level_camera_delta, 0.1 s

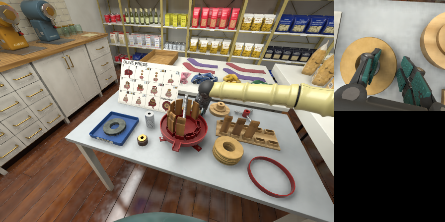R 205 561 680, 3 91 41, 88 17 -45, 46. Head 11 40. Camera 1353, 0 64 77, 100 0 0

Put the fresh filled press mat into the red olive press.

R500500500500500500460 E501500
